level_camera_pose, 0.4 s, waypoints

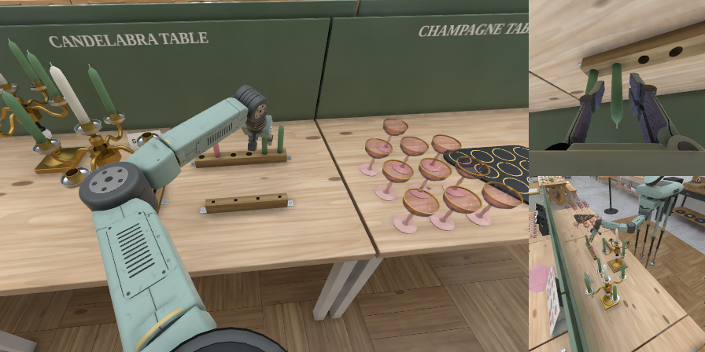R -7 504 692, 12 85 52, -97 0 23, 40. Base. Camera 1353, 0 70 71, 100 0 0
R498626423512585552403500523040 B500500500

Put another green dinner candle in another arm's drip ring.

R500631431512584552403499523040
